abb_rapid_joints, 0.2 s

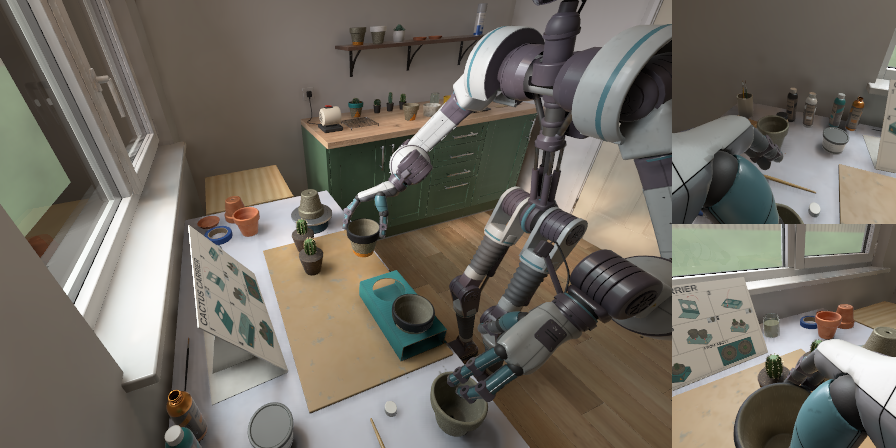R joints 27 39 -46 135 -4 -93 110, 536 -114 189, 37 36 -85, 70 -71 0, 103, tips 21 -2 153, 29 123 154, 5 120 154. L joints 0 31 21 127 40 -70 48, 547 402 226, 29 -49 -82, -85 -52 0, 119, tips 21 14 152, 30 -129 154, 6 -131 154. Torso joints 544. Base. Camera 886 656 760, -26 -80 -55, -94 34 -5
T_ROB_R: MoveAbsJ [27.4,39.1,-45.8,134.9,-4.5,-92.9,110.2], vmax, fine, tool0;
T_ROB_R: g_MoveTo 103.4;
T_ROB_R: Set_thumb [20.7,-2.3,153.4];
T_ROB_R: Set_index [29.2,122.7,154.2];
T_ROB_R: Set_middle [5.3,120.3,154.4];
T_ROB_L: MoveAbsJ [0.4,31.1,21.0,126.5,40.0,-70.4,47.7], vmax, fine, tool0;
T_ROB_L: g_MoveTo 119.0;
T_ROB_L: Set_thumb [21.4,13.9,151.8];
T_ROB_L: Set_index [29.7,-129.1,153.8];
T_ROB_L: Set_middle [5.7,-130.6,154.2];
Set_torso [544.3];
Set_base [0.0,0.0,0.0];

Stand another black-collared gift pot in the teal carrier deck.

T_ROB_R: MoveAbsJ [30.0,35.0,-49.9,133.7,-5.2,-91.8,106.9], vmax, fine, tool0;
T_ROB_R: g_MoveTo 88.5;
T_ROB_R: Set_thumb [23.0,37.0,152.5];
T_ROB_R: Set_index [28.8,95.7,156.4];
T_ROB_R: Set_middle [5.6,108.1,154.4];
T_ROB_L: MoveAbsJ [0.3,31.1,21.0,126.5,40.1,-70.3,47.6], vmax, fine, tool0;
T_ROB_L: Set_thumb [21.3,13.5,151.9];
T_ROB_L: Set_index [29.6,-129.2,153.5];
